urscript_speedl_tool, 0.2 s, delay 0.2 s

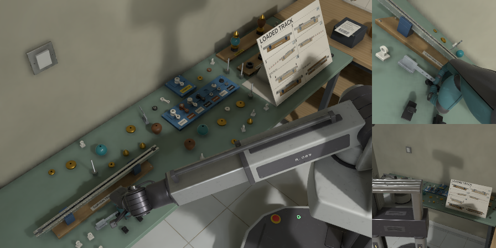R -217 1204 683, 1 100 1, -63 0 78, 0, tips 17 38 104, 20 54 103, 7 35 83, -8 30 75, -18 31 67. Base. Camera 1203, 0 74 67, 100 0 0

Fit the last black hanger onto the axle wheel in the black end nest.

speedl(in_tool([-0.001, 0.000, -0.030, 0.00, 0.00, 0.00]), a=5)
rq_move(255)
set_thumb([0.000, 0.000, 0.000])
set_index([0.000, 0.000, 0.000])
set_middle([0.000, 0.000, 0.000])
set_ring([0.000, -0.003, -0.009])
set_little([0.000, 0.000, 0.000])
set_base([0.000, 0.000, 0.00])
